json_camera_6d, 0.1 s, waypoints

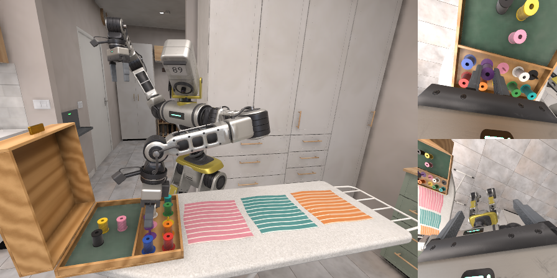R -390 -265 837, -2 97 26, -74 -19 64, 110. L -170 225 537, -16 96 23, -23 -26 94, 25. Base. Camera 1310, 2 -96 -26
{"right": {"position": [-0.390, -0.265, 0.837], "rotation": [-0.668, 0.178, -0.723, -0.744, -0.191, 0.640], "gripper": 0.110}, "left": {"position": [-0.170, 0.225, 0.537], "rotation": [-0.959, -0.102, -0.265, -0.231, -0.263, 0.937], "gripper": 0.025}, "base": [0.000, 0.000, 0.000]}

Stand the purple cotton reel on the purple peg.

{"right": {"position": [-0.390, -0.265, 0.837], "rotation": [-0.668, 0.178, -0.723, -0.744, -0.191, 0.640], "gripper": 0.110}, "left": {"position": [-0.169, 0.232, 0.540], "rotation": [-0.960, -0.095, -0.263, -0.231, -0.258, 0.938], "gripper": 0.020}, "base": [0.000, 0.000, 0.000]}
